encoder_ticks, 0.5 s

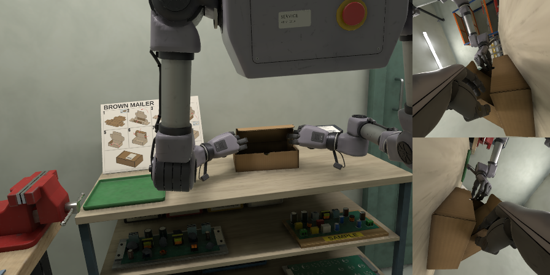R joints -2 12 94 106 -55 -157, 511 -124 946, 91 37 -18, -29 89 36, 0, tips 14 37 123, 21 49 125, 5 54 124, -12 43 55, -28 40 50. L joints -4 7 97 100 -59 -155, 494 86 945, 89 -42 -19, 33 87 -36, 29, tips 15 -25 124, 22 -69 125, 5 -68 125, -11 -40 66, -27 -38 59. Torso joints 556. Base. Camera -587 179 1268, 97 2 -25, 0 -100 -8
2022,2185,3119,3250,1417,261,0,14,37,123,21,49,125,5,54,124,-12,43,55,-28,40,50,2004,2130,3147,3187,1382,281,29,15,-25,124,22,-69,125,5,-68,125,-11,-40,66,-27,-38,59,556,0,0,2048

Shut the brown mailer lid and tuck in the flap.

2025,2186,3113,3252,1414,263,0,25,56,116,20,39,120,5,45,119,-12,44,55,-28,40,50,1921,2285,3350,3198,1444,765,52,15,-12,124,24,-82,125,5,-82,125,-11,-40,66,-27,-38,59,556,0,0,2048
